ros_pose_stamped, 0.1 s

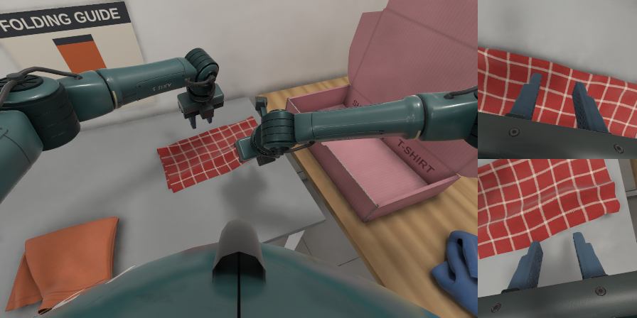R 513 -31 857, 51 19 -84, 37 -93 2, 40. L 633 112 862, 27 14 -95, 48 -87 0, 40. Base. Head 0 50. Camera 106 0 1313, 64 0 -76, 0 -100 0
right_pose: {position: {x: 0.5132, y: -0.0315, z: 0.8569}, orientation: {x: -0.941, y: -0.185, z: -0.278, w: 0.046}}
right_gripper: {position: 0.0397}
left_pose: {position: {x: 0.6329, y: 0.1119, z: 0.8617}, orientation: {x: -0.957, y: -0.247, z: -0.149, w: 0.036}}
left_gripper: {position: 0.0403}
base: {forward: 0.0000, left: 0.0000, turn_left: 0.000}
head: {pan: 0.000, tilt: 0.871}

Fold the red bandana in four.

right_pose: {position: {x: 0.5217, y: -0.0098, z: 0.8462}, orientation: {x: -0.936, y: -0.196, z: -0.288, w: 0.052}}
left_pose: {position: {x: 0.6428, y: 0.1046, z: 0.8489}, orientation: {x: -0.959, y: -0.238, z: -0.153, w: 0.035}}
